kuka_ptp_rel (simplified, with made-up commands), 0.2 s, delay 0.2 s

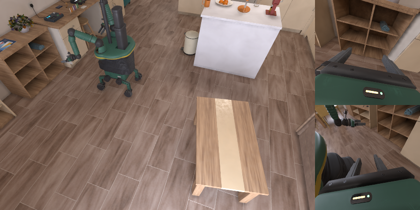R joints 28 23 -27 137 57 75 15, 328 -236 696, 35 74 -57, 91 -42 0, 45. L joints 18 57 -7 126 157 73 4, 577 321 571, 93 0 -38, 0 -100 0, 110. Torso joints 343. Base. Camera -1256 1918 2103, 20 -61 -76, -95 -32 0

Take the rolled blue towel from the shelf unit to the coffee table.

R: PTP_REL {A1 0.01, A2 -0.17, A3 -0.06, A4 0.15, A5 -0.07, A6 -0.02, A7 -0.06}
L: PTP_REL {A1 0.06, A2 -0.04, A3 -0.03, A4 0.10, A5 -0.08, A6 0.13, A7 0.02}
SET_base({forward 57.2, left -27.5, turn_left -0.35})
